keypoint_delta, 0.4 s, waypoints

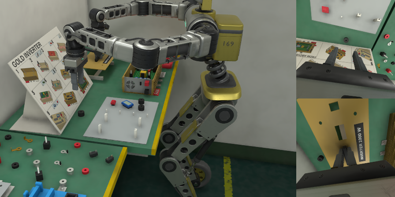R -233 628 1592, 0 100 -1, 99 0 -17, 13. L -253 573 1154, -1 100 0, -20 0 -98, 46. Base. Camera 710, 2 48 88, 100 -3 0

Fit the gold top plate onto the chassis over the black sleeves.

R510345496511500497487499502 L500500500 B500500500
